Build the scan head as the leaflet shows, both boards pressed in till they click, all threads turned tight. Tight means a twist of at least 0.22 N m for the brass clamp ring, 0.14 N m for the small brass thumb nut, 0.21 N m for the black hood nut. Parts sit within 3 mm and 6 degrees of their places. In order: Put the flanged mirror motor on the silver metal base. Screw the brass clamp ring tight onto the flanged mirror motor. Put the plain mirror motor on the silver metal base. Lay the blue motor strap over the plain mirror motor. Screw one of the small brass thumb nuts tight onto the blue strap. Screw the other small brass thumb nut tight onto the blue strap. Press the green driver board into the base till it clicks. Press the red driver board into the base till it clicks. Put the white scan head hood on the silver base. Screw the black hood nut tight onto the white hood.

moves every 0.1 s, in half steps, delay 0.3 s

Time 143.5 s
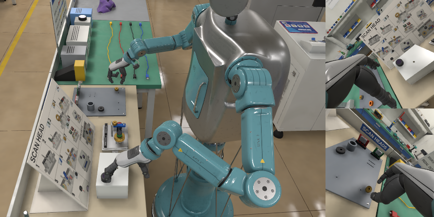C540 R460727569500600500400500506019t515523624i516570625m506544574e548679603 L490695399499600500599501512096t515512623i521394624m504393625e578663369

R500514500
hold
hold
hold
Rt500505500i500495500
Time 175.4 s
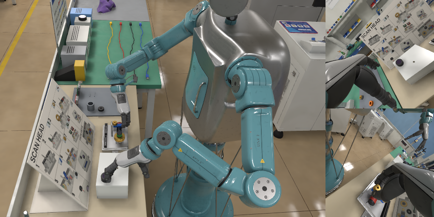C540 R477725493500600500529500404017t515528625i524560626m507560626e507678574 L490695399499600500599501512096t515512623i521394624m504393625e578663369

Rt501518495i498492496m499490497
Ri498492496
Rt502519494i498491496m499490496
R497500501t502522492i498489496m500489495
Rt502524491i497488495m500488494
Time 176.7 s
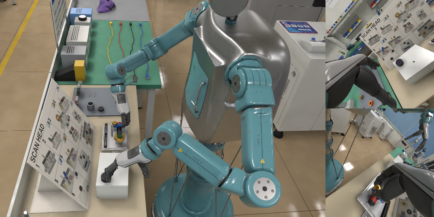C540 R477725493500600500529500404010t515532624i524556625m506558625e507678574 L490694399499600500599501512096t515512623i521394624m504393625e578663369

Rt503533485i496485493m495482490
R499500502500502500500
R499500502500520500500
R498500499500540500500t504531486i497483493m502485492
R497498498499550502500
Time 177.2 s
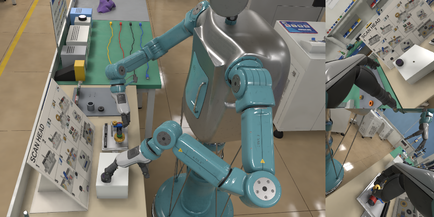C540 R478725493500600500528500404010t515532624i523556625m505558625e507678574 L490694399499600500599501512096t515512623i521394624m504393625e578663369

R497498498500552500500
R500500500500550500500e537522508
R503500502500548500500
R502500501500530500500
R501500503500512500500t509532486m495482490
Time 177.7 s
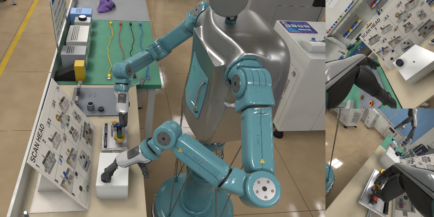C540 R477725493500600500491500400011t513531624i523558626m509558624e514682578 L490695399499600500599501512096t515512623i521394624m504393625e578663369

hold
hold
R501500503502522501500
R501500503502542501500t510532486m494481490
R501500503500534500500
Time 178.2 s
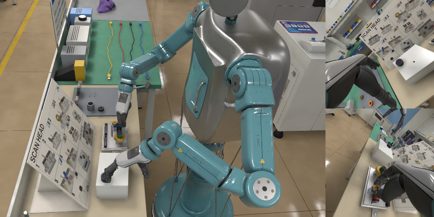C540 R477725493500600499473499404011t511532623i523557626m510558625e518684579 L490695399499600500599501512096t515512623i521394624m504393625e578663369

Rt512532486m494480489
hold
Rt514532486
R501500503503502499500
R501500503503514499500
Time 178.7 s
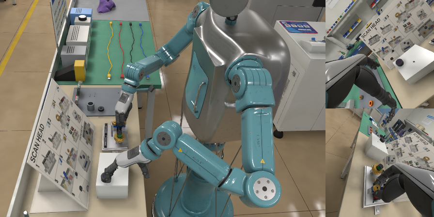C540 R477725493500600499454499411010t509532623i523557626m510558625e522687578 L490695399499600500599501512096t515512623i521394624m504393625e578663369

R502500501501528498500t515532485
R506500501500534500500
R507500500500534500500m497484491
R509498496501522498500t512531486i497479491m497487492
Rt509529487m500499500
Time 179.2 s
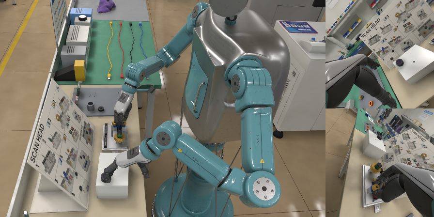C540 R476725494500600500443500418009t512532623i523558626m508554623e525689576 L489695399499600500599501512096t515512623i521394624m504393625e578663369

hold
hold
R501500498500500500500
hold
hold
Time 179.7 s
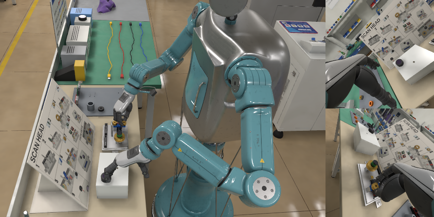C540 R476725495499600501432500427002t513535623i524560627m506544619e527690574 L490694399499600500599501512096t515512623i521394624m504393625e578663370

hold
R500500500500500500500t510527488
hold
Rt510530486i494474489m499495498
hold
hold
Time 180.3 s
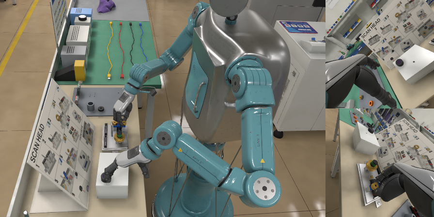C540 R475725495499600500432499427002t514535623i525560627m506545619e527690575 L490695399499600500599501512096t515512623i521394624m504393625e578663369

hold
Rt511528487i490474489m501495498
Rt511527488
Rt505513496i495488496m501498499
Rt500500499i501500500m500501500
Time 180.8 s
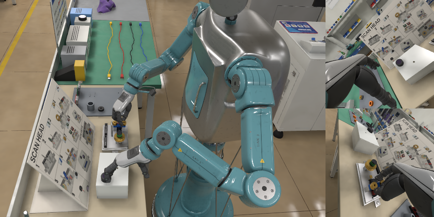C540 R475725495499600500432499427000t514538622i528559627m504543619e527690575 L490695399499600500599501512096t515512623i521394624m504393625e578663369

Rt500499499i501501499m500503500
Rt501498499i501501499m499503500
Ri500501499m499503500
Rt501498500i500503500m500503501
Rt502491501i499509499m499515504
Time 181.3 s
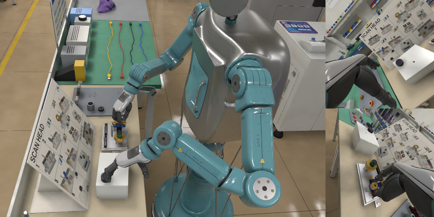C540 R475725495499600500432500427004t513535622i529562627m504545619e527690575 L490695399499600500599501512096t515512623i521394624m504393625e578663369

Rt502488502i496508499m501524505
Ri497504499m503528506
Rt501498501i497500500m504526505
Rm505525505
Rm505523505
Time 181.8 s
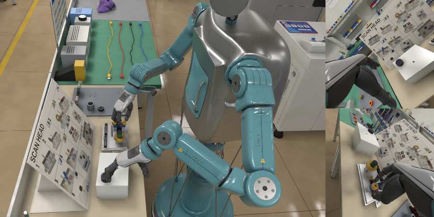C540 R476724495499600500432499427026t515523624i526570626m505558621e527690575 L490694399499600500599501512096t515512623i521394624m504393625e578663370

Rm504522505
Rm504520505
R497506498501474498500m502513503
R507500492499436497500m500503502
R510498487501412498500m499499501
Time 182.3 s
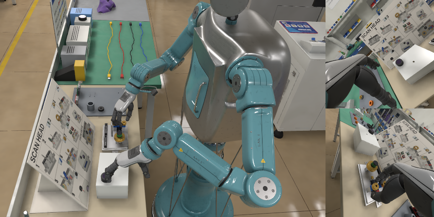C540 R476725495499600500432500427035t515525624i524569626m511581626e527690575 L490695399499600500599501512096t515512623i521394624m504393625e578663369

R501498494501406498500m496489499
R500500500501406498500m496486498
R499498502500406500500m497488498e441466474
R500498500498430499500
R500498500498466499500m500497499
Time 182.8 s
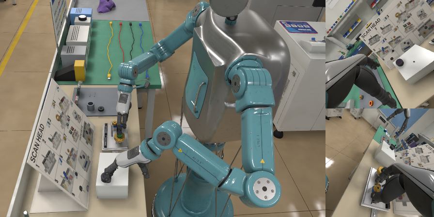C540 R477725493500600501497501400032t515525624i524569626m508575627e512680578 L490694399499600500599501512096t515512623i521394624m504393625e578663369

hold
hold
hold
R498500499i499498500m500499500
Rt500504500i499494500m500495500
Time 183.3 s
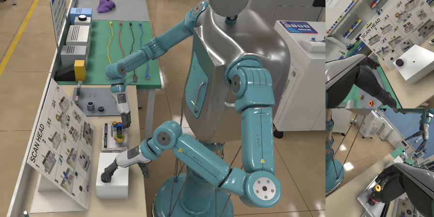C540 R477725494500600500529500404029t515525624i524569626m507568625e507677575 L490694399499600500599501512096t515512623i521394624m504393625e578663370

R499502497500502500500i500494500
Rt500505500i500494500m500495500
Rt500504500i500494500m500495500
Rt500499500i500494500m500495500
Ri500493500m500494500
R500500500i500498500m500497500
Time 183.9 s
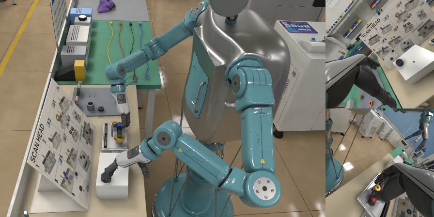C540 R477725493500600500528500404017t516529625i524561626m507562625e507677574 L490695399499600500599501512096t515512623i521394624m504393625e578663370

Rt501514496i499493497m499495497
Rt502528491i497488494m499490494
Rt504535485i496483492m499485491
hold
Rt503533486m498484492
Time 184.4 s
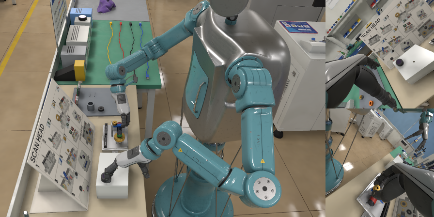C540 R477725493500600500528500404011t516531624i524556625m506558625e507677574 L490695399499600500599501512096t515512623i521394624m504393625e578663369

hold
R500498500500502500500
R498498499500520500500
R498498499500540500500
R498498499500550500500
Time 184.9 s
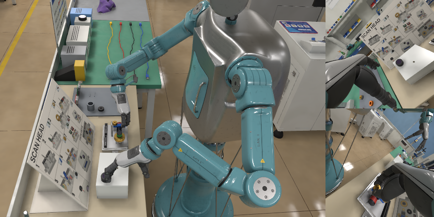C540 R478725493500600500528500404010t515532624i523557625m505557625e507677574 L490694399499600500599501512096t515512623i521394624m504393625e578663370

R498500499500550500500
R498500499500550500500
R498498499500548500500
R498498499500532500500t510532486i497483492
hold
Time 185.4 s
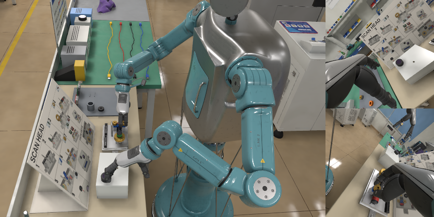C540 R477725493501600500487500401009t510532624i524556625m504557625e514681579 L490694399499600500599501512096t515512623i521394624m504393625e578663369

hold
hold
R501498498500522500500t511531486i492484493
R501498498500542500500
R499498497500532500500
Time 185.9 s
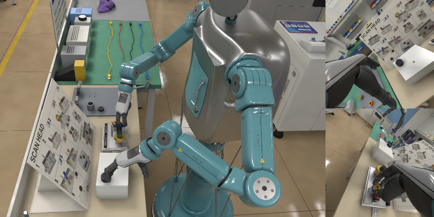C540 R477725494500600500473500404006t511534623i528554625m504556624e516683579 L490694399499600500599501512096t515512623i521394624m504393625e578663370

R501500498500512500500t512532485i498479490m501487493
R504500498500502500500m501491495
hold
R503500499500500500500
Ri498477489m499494496
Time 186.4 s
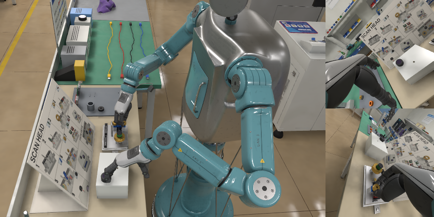C540 R476725494500600500453500412008t512533624i521559626m506553623e520685578 L489695399499600500599501512096t515512623i521394624m504393625e578663370

Ri498476489m500496498
Rt511530486i495475488m500501501
Rt511528487i491476489m500497498
Rt508519493i494484494m500498499
Rt502505499i500496499m500499500
